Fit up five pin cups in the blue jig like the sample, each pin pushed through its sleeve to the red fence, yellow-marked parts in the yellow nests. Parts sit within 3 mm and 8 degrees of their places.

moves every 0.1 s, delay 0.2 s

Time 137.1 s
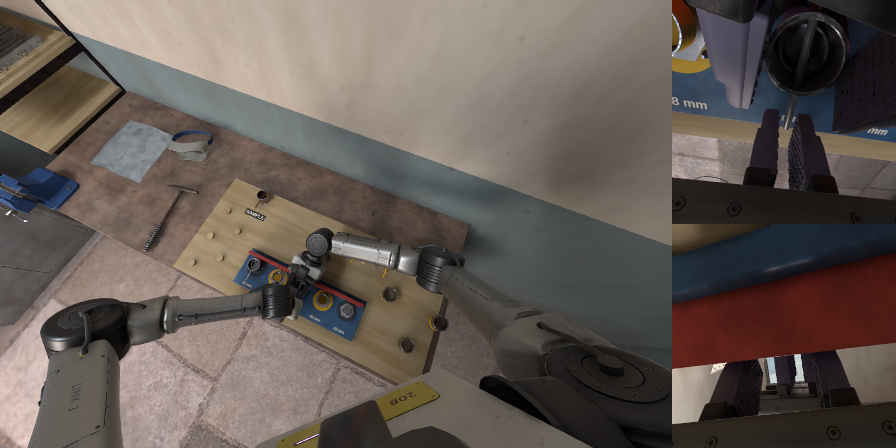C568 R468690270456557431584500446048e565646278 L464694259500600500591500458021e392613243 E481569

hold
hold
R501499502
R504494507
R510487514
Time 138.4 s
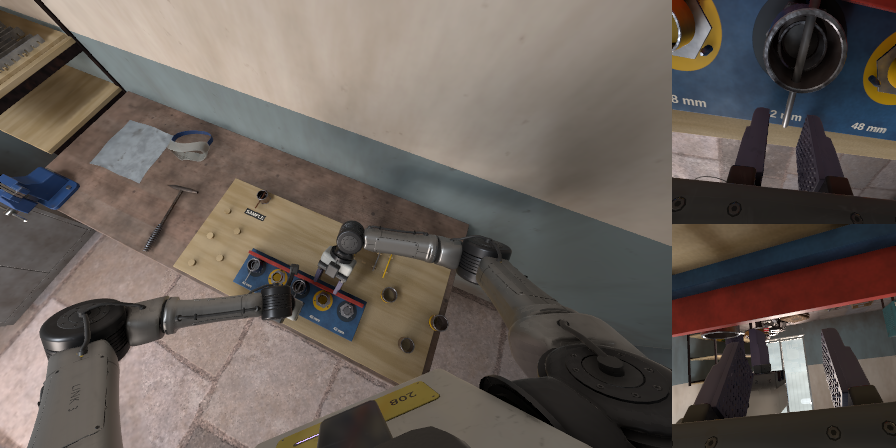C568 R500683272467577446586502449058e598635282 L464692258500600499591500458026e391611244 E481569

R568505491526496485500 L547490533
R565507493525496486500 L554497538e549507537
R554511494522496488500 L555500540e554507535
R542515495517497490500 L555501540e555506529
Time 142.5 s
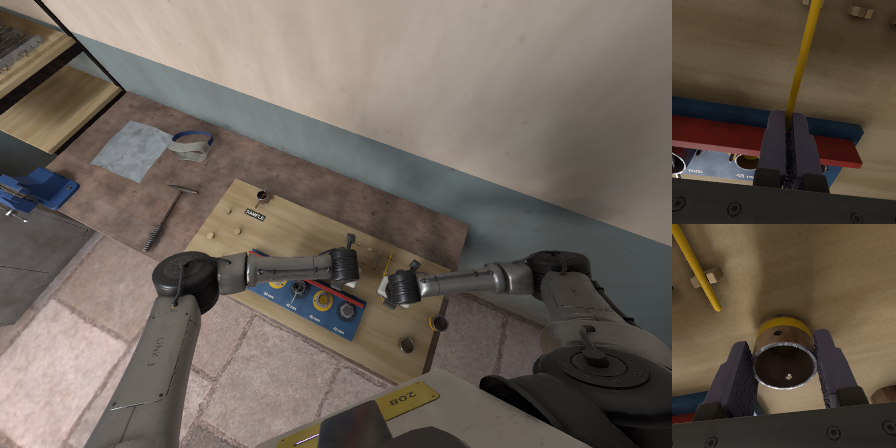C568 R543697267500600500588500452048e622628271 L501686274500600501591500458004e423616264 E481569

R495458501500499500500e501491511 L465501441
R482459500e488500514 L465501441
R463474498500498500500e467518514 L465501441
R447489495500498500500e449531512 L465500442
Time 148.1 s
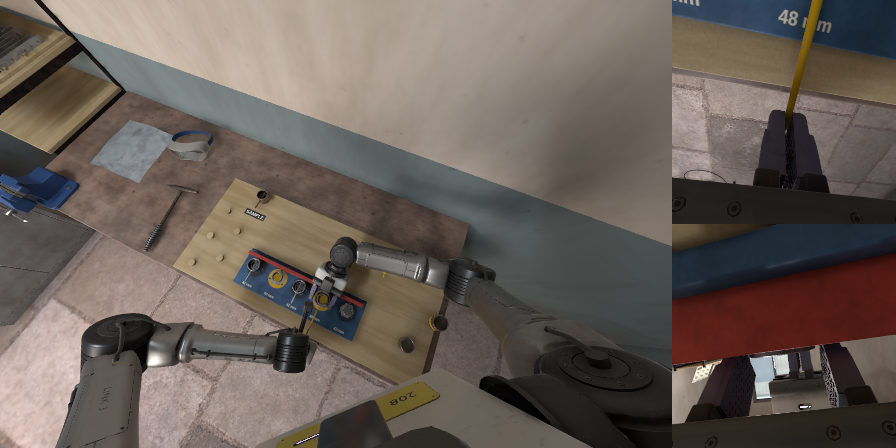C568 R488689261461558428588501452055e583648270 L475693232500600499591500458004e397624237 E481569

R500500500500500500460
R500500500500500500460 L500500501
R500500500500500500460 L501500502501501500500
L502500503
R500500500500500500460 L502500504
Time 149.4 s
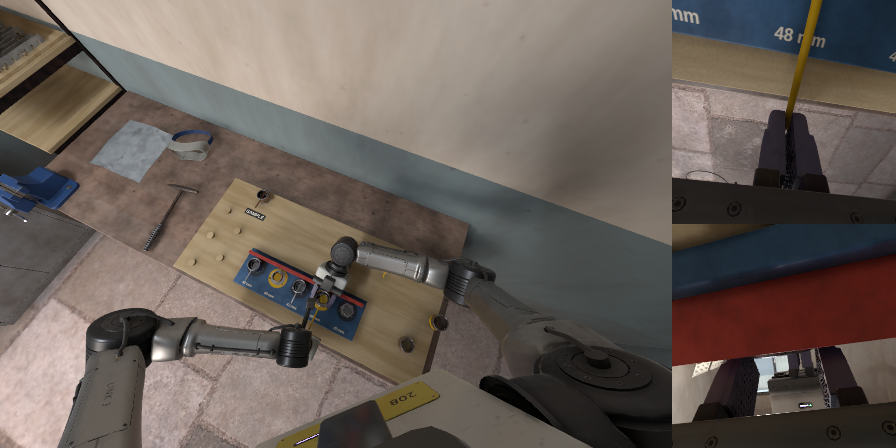C568 R488689261460557428588501452047e583648270 L476693234500600499591500458004e398623239 E481569

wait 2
L503500506
L504500510500500500500
L506499513
L507499514
L507500515
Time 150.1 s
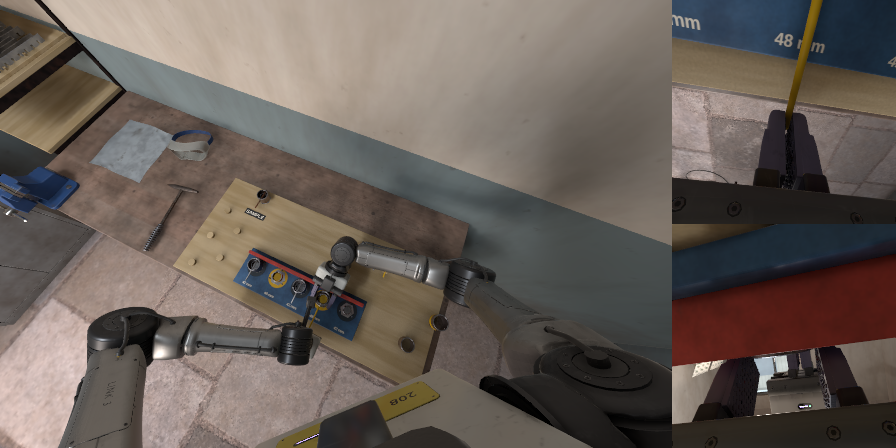C568 R488689261460557428588501452047e583648270 L477693236499600499591500458004e400623241 E481569

L507500515
L507499514
L507499514
L506500514
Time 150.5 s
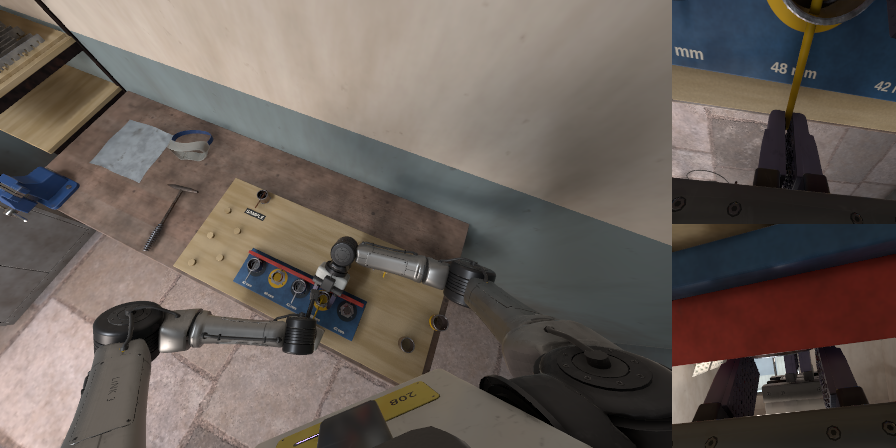C568 R488689261460557428588501452047e583648270 L479693241499600499591500458004e402623243 E481569

L506500513502500499500
L505499511
L505499509
hold
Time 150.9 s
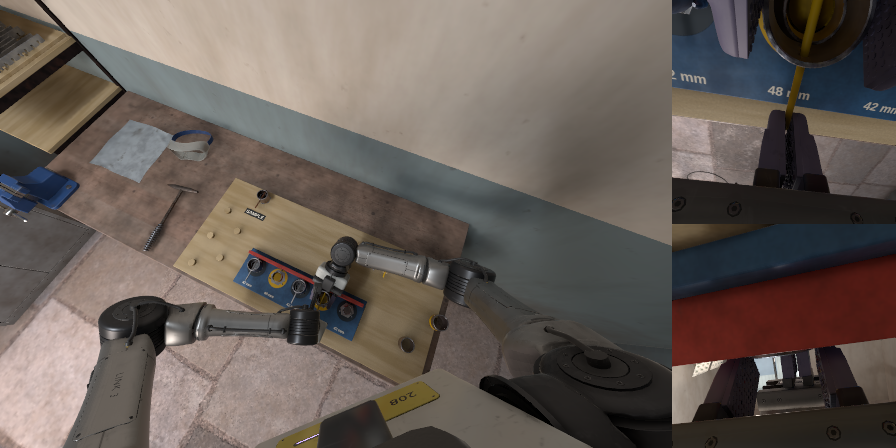C568 R488689261460557428588501452047e583648270 L481693245499600499591500458004e404623245 E481569

hold
R500502499501500500510 L502500504501500499522
R500502499501500500506
hold
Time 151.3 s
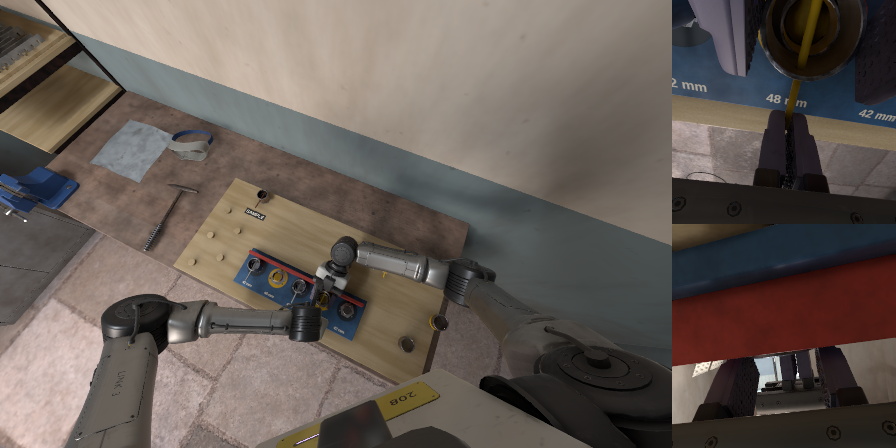C568 R488689261460557428588501452047e583648270 L482693246499600499591500458004e404623246 E481569

hold
hold
hold
hold
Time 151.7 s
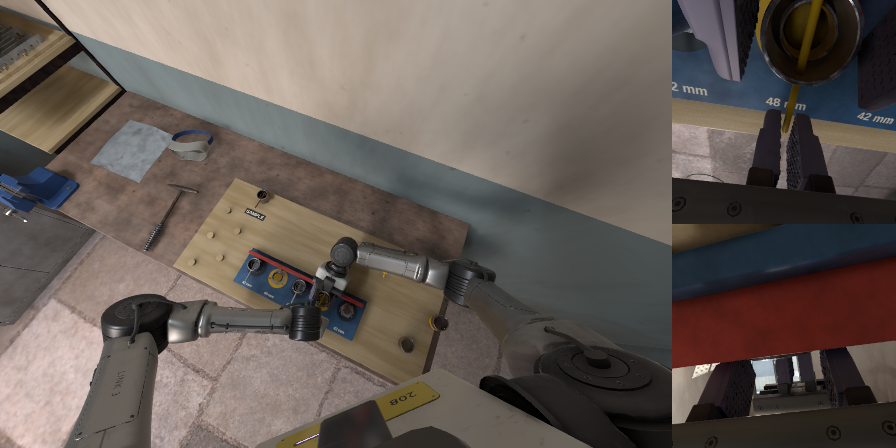C568 R488689261460558428588501452056e583648269 L482693247500600500591500458018e404623246 E481569

L500500500
R501499502
R504493508
R509486514499500500500
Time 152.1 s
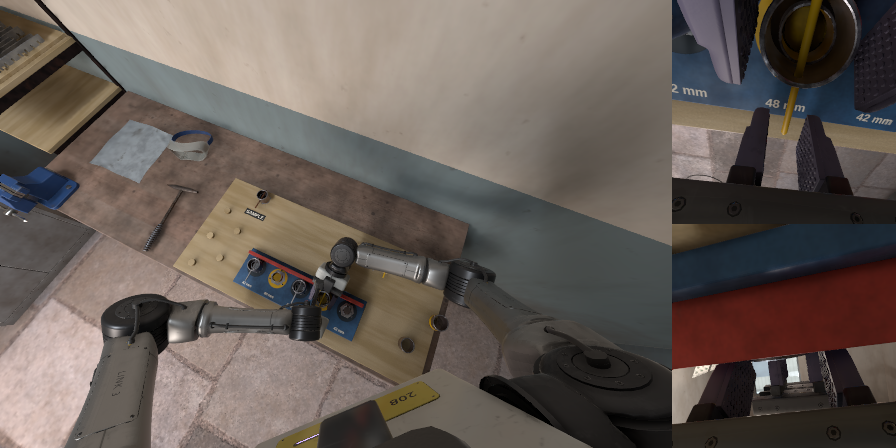C568 R488689261460558428588501452053e583648269 L482693247500600500591500458026e404623246 E481569

R520482511
R531482501501499499500
R544490483508499496500 L501500499
R552499470516499492500 L500498499
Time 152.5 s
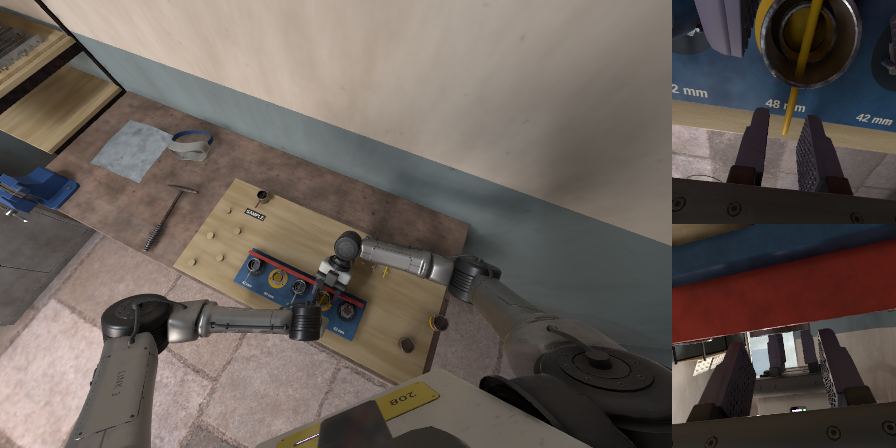C568 R494683265460557428588501452053e591645271 L482693247500600500591500458026e404623246 E481569

R557503462521499489500 L500490497499500501500e499494505
R558504463524498487500 L502482499e501492509
R558505464526498486500 L516481512e514495517
R558506465527498486500 L533486526e530499524
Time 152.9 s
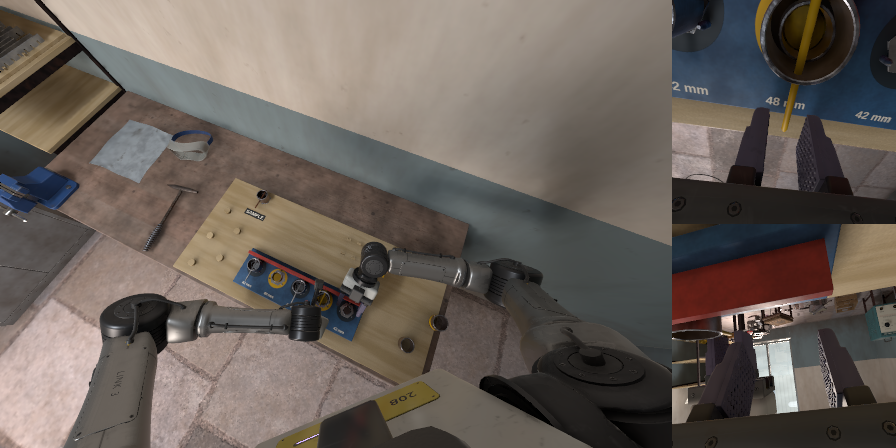C568 R515682253470577444589501454053e612638265 L482690247499600499591500458026e404621248 E481569

R558508466526498487500 L548493536e545502528
R556511469525498487500 L553498541e551503527
R547513473522498489500 L554500543e554503525
R537512478518498491500 L554501543e555501521
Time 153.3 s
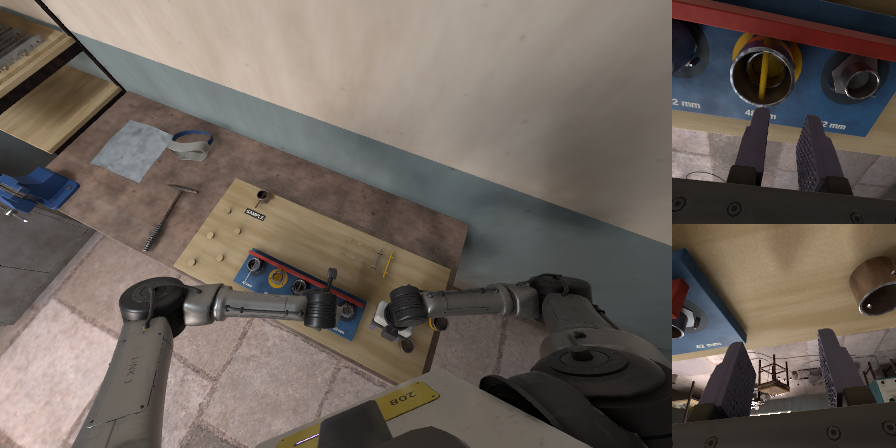C568 R540686238488596477590501456053e628631253 L497686258499600499591500458026e420621258 E481569

R523513487512499494500 L553504542501500499500e555500516
R511514495507499497500 L550509540e554501511
R503510499 L541515533e548503505
L531519525
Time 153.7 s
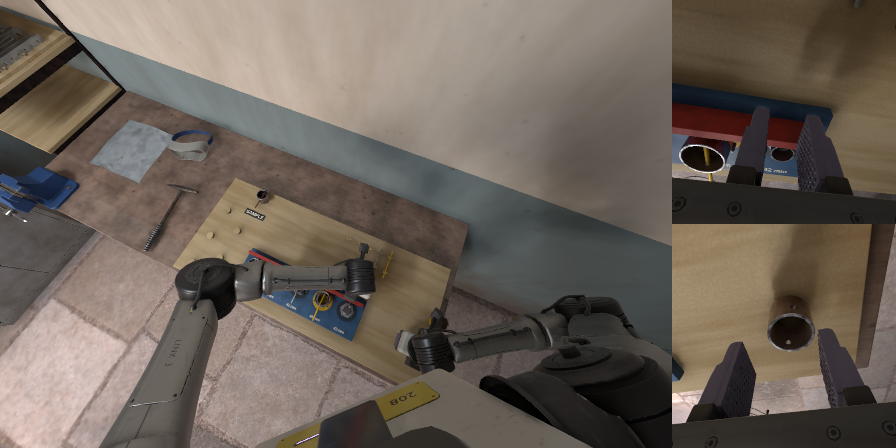C568 R553691230499600499591500458053e632629246 L519687276500600499591500458026e443622265 E481569

L518520514
L507519506
L500512502
hold
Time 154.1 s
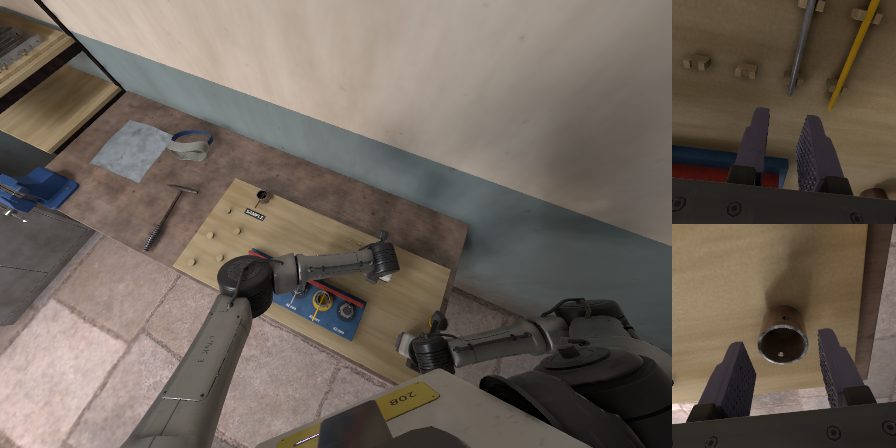C568 R554692230500600500591500459053e632629245 L531694285500600499591500458026e456624264 E481569

hold
hold
R500502500500507500500 L500506499501500500492
R500504500500514500500 L501512498
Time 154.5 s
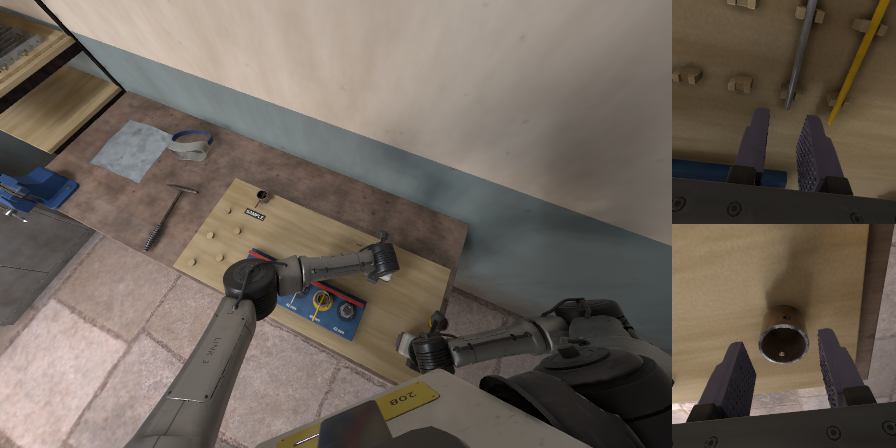C568 R554692230500600500591500459053e632629245 L531696285500600500591500458026e456624264 E481569

R500504500500517499500 L501513498
R500504500500516499500 L500510499
R500506500500513500500 L499506501
R500507500500509500500
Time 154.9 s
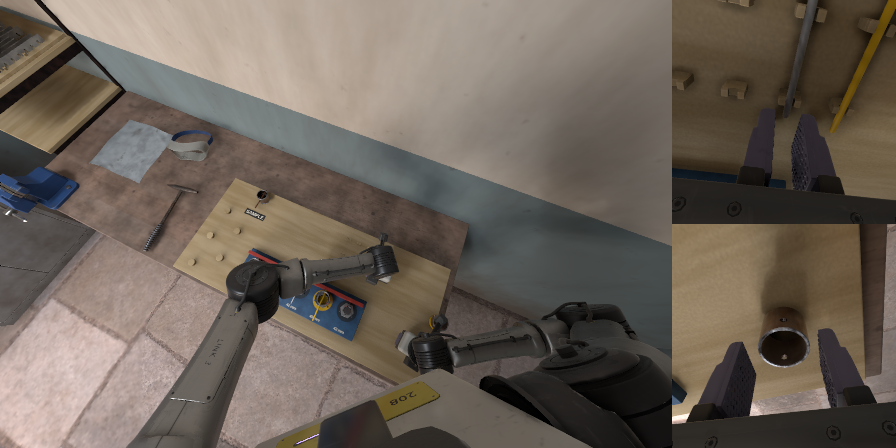C568 R554694230500600500582500442053e632630242 L531700284500600500591500458018e457626262 E481569

R500509500
R499510501
R500507501
R500502500
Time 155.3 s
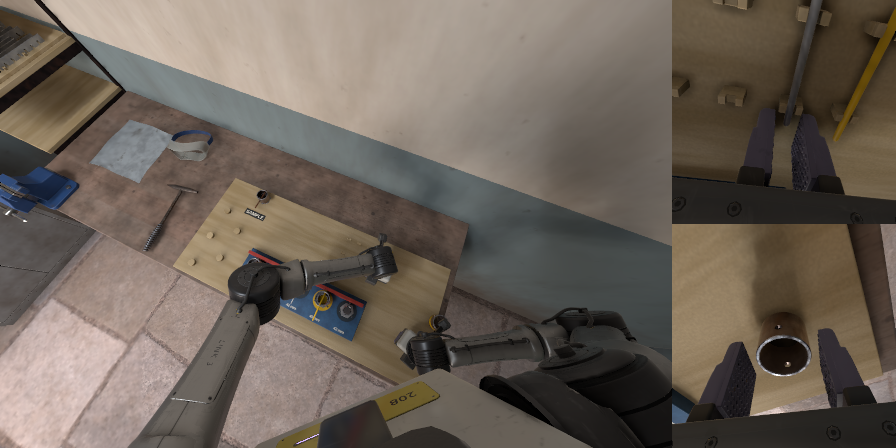C568 R554697230500600500575500434053e632631240 L531701284500600500591500458018e458626262 E481569

hold
hold
R500500500500500500460 L500500500500500500482
R500500500500500500460
R500500500500500500460
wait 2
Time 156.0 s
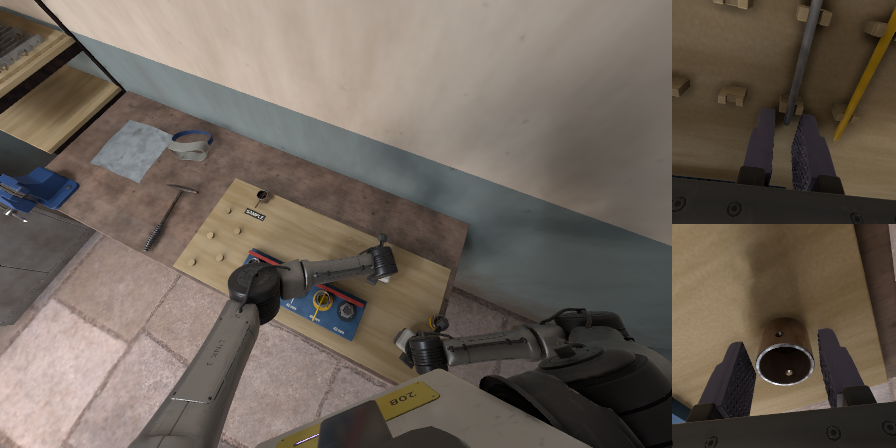C568 R553698230500600500575500434053e632631240 L531701284500600500591500458018e458626262 E481569

R500500500500500500460
R500500500500500500490
R500500500500500500490
R500500500500500500490 L500498499
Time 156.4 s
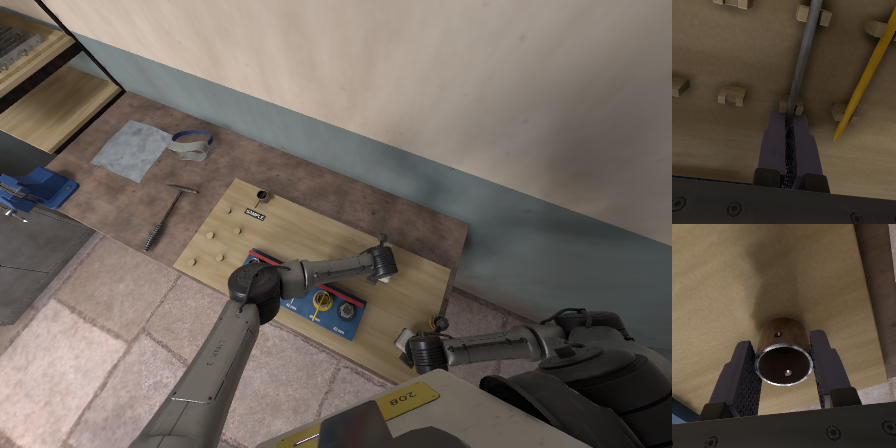C568 R553698230500600500575500434042e632631240 L531701284500600500591500458004e458626262 E481569

L500490499
L498480498
L492470488e480489509
L484465474e470489508
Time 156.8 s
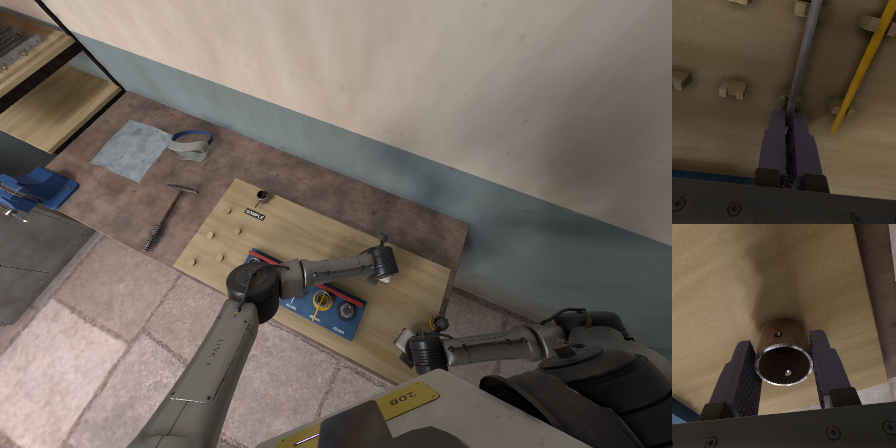C568 R553698230500600500575500434042e632631240 L531697284500600501591500458004e456625263 E481569

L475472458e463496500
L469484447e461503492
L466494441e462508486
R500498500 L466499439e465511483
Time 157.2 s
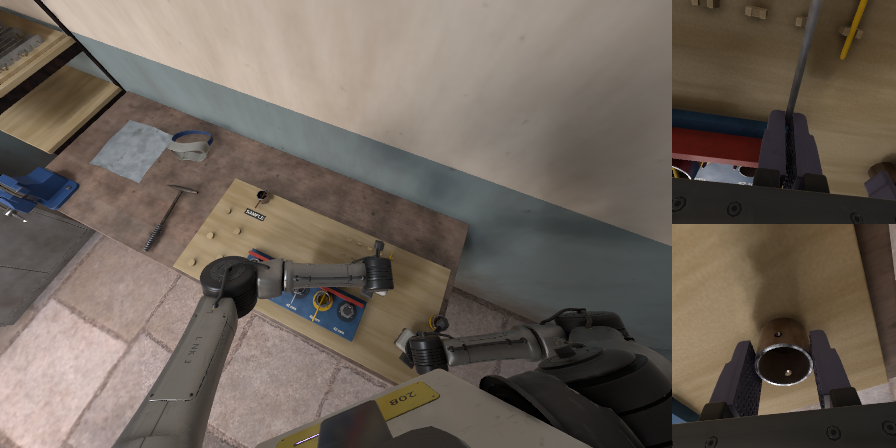C568 R554698230500600500575500434042e632631240 L522686269500600501591500458004e442623264 E481569

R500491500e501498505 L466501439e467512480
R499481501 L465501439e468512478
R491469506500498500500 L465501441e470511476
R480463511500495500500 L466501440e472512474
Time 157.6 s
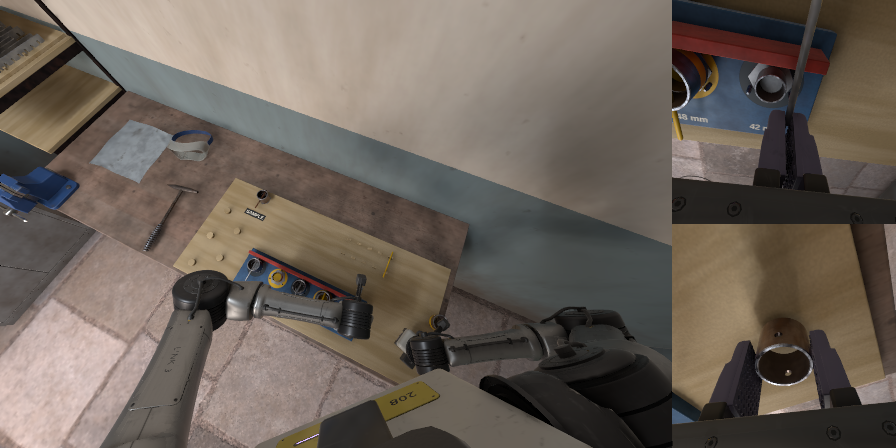C568 R553694230500600500575500434042e632630242 L507685244500600501591500458004e427628256 E481569

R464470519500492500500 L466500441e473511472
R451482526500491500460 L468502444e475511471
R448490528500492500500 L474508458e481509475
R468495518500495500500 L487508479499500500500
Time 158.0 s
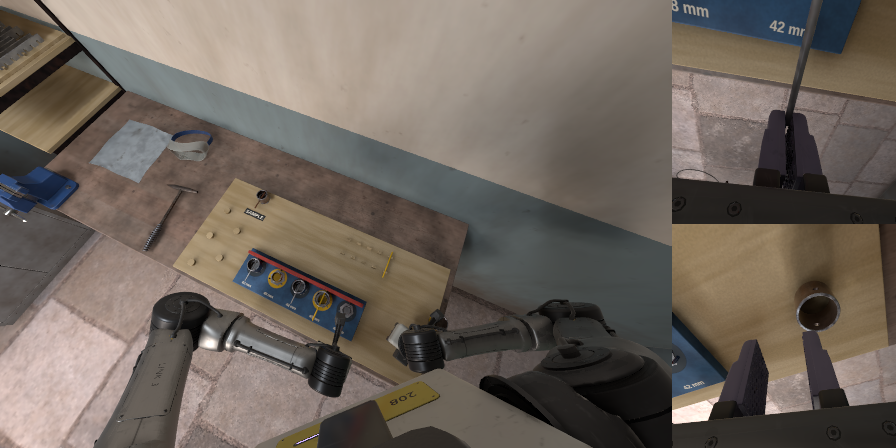C568 R540683238500600500581500441032e621638247 L493686219500600501591500458004e416632244 E481569

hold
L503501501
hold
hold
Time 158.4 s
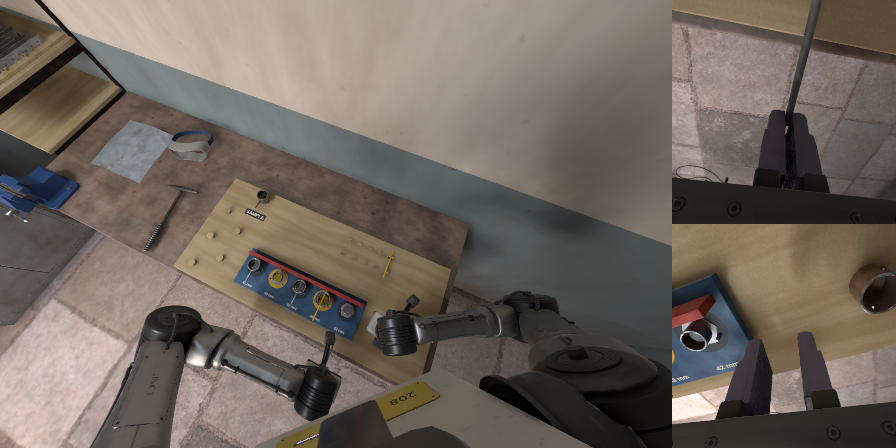C568 R532681242500600500584500445016e613643250 L490688214500600500591500458004e413634241 E481569

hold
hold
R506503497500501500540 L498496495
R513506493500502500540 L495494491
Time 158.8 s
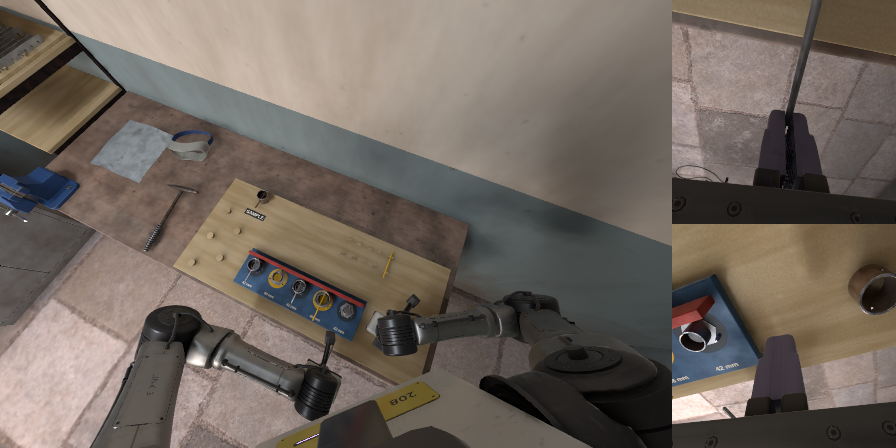C568 R532681242500600500584500445000e613643250 L490688214500600500591500458004e413634241 E481569

R523509487500504500540 L496505490
R529512483500505500540 L497519493e495507485
R532513482500505500540 L499522496e495509482
R531513482500505500540 L499516498e496507484
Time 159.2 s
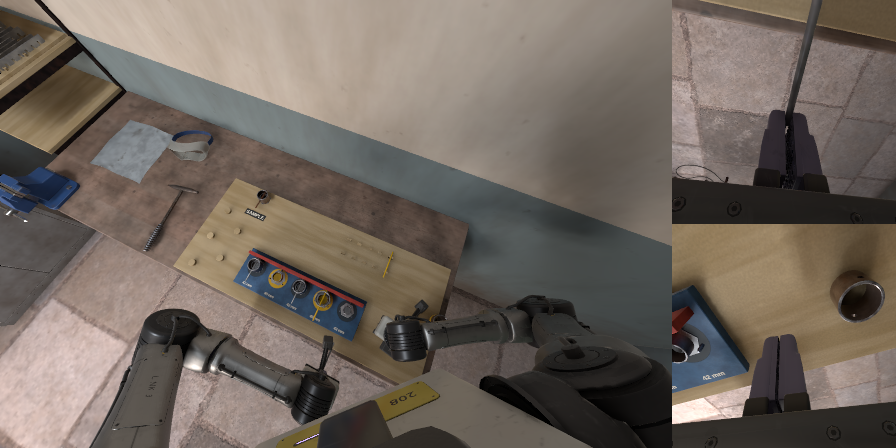C568 R541685238500600500581500441009e622638246 L489690211500600500591500458004e412635237 E481569

R526512485500505500534 L500508500e498504491
R521511489500504500500
R513510494
R507509497
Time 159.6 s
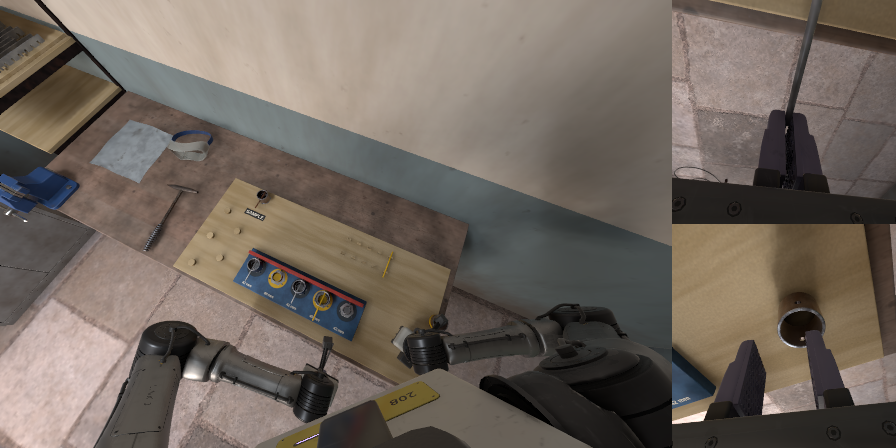C568 R552690231500600500577500436045e632631242 L488695210500600500591500458004e411637233 E481569

hold
hold
hold
R500500500
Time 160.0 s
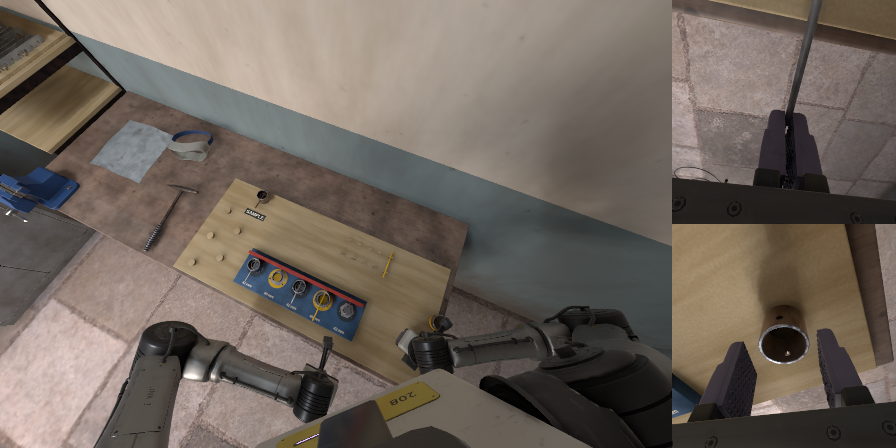C568 R554692230500600500576500435052e633629241 L488694210500600500591500458004e411637233 E481569

R500501500
R500507500
R500513500
R500514500
R500511500
R500507500
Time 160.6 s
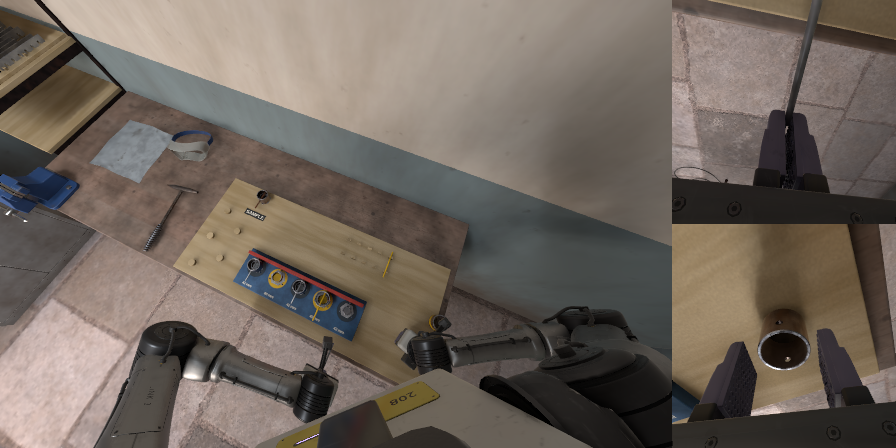C568 R554696230500600500576500435052e632630241 L488694210500600500591500458004e411637233 E481569

hold
hold
hold
R500500500500500500460
